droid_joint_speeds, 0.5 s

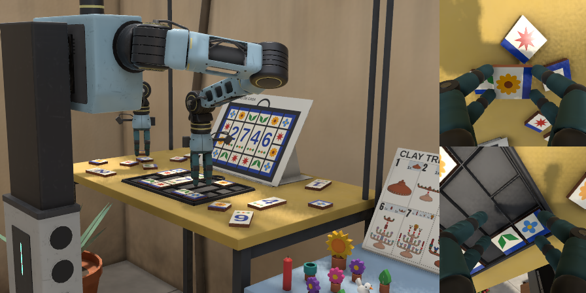R joints 83 35 -113 120 -110 70 35, 338 -85 57, 1 1 -100, -58 -82 -1, 60, tips 19 -38 131, 19 38 131, -19 38 131, -19 -38 131. L joints 42 68 -59 98 -109 79 85, 443 371 56, 0 1 -100, 53 84 1, 45, tips 19 30 131, 19 -31 131, -19 -31 131, -19 30 131. Torso joints 792. Base. Camera -664 -1268 442, 66 73 -19, 74 -67 1

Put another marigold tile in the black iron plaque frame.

[0.03, 0.65, -0.14, 0.35, -0.18, -0.04, 0.36, 0.46, 0.000, 0.000, 0.000, 0.000, 0.000, 0.000, 0.000, 0.000, 0.000, 0.000, 0.000, 0.000, 0.22, -0.65, -0.23, 0.03, -0.28, 0.24, -0.49, 0.73, 0.000, 0.000, 0.000, 0.000, 0.000, 0.000, 0.000, 0.000, 0.000, 0.000, 0.000, 0.000, 0.000, 0.000, 0.000, 0.000]
